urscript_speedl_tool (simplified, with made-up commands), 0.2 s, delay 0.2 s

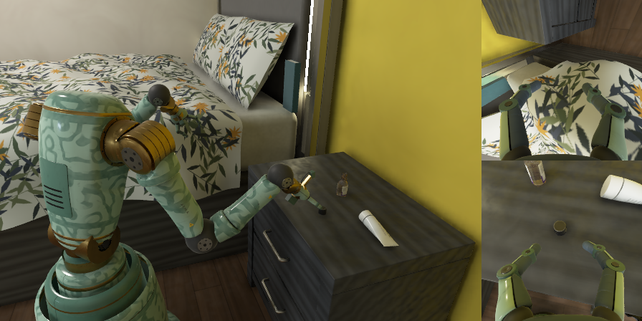R 206 524 806, 62 70 37, 51 0 -86, 46, tips 0 -29 96, 0 28 97. L -165 396 1057, 49 80 36, -80 57 -17, 46, tips 0 29 97, 0 -28 97. Camera 1180, 0 44 90, 100 0 0

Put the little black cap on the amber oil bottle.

right: speedl(in_tool([-0.002, -0.010, 0.112, -0.03, -0.01, 0.03]), a=5)
right: rq_move(242)
right: set_thumb([0.000, 0.037, -0.012])
right: set_index([0.000, -0.035, -0.013])
left: speedl(in_tool([0.000, 0.000, 0.000, 0.00, 0.00, 0.00]), a=5)
left: rq_move(114)
left: set_thumb([0.000, 0.000, 0.000])
left: set_index([0.000, 0.000, 0.000])
